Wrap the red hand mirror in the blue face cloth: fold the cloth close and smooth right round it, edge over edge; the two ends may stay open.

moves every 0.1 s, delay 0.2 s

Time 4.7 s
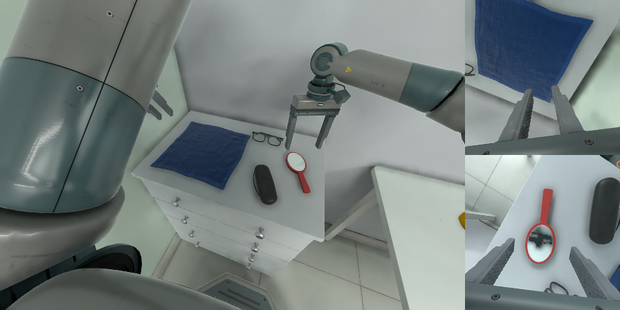C547 R559604357500599484400500496097e614541303 L440584376526590534405530493034e489480321

R500507499
R501516498
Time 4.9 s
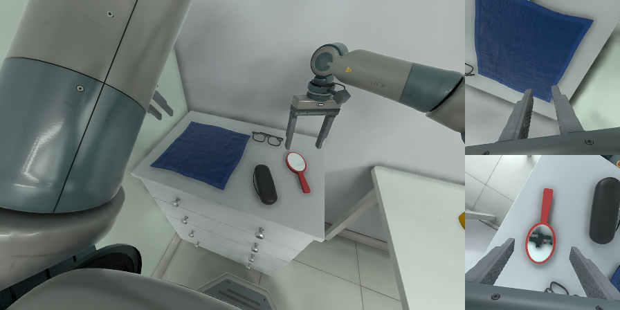C547 R559604357500599484400500496097e614542303 L441584376526591533405530493034e489480321

R501530498
R502538499
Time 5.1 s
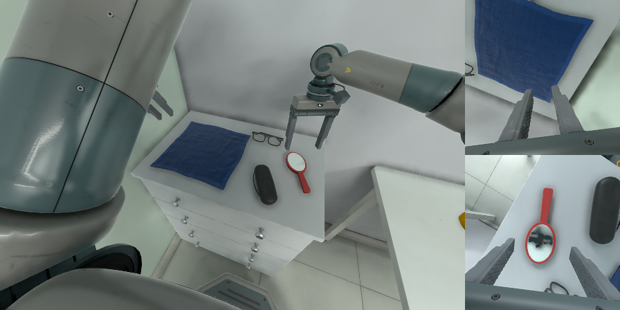C547 R559605357500599484400500496097e614542303 L441584376526591534405530493034e489480321

R501542499
R501539499
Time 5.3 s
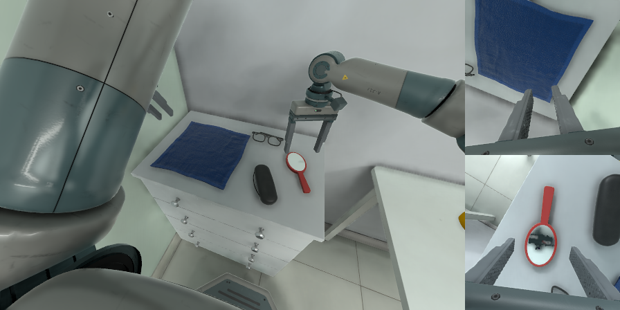C547 R559610357500599484400500496097e615544303 L441584376526591534405530493034e489480321

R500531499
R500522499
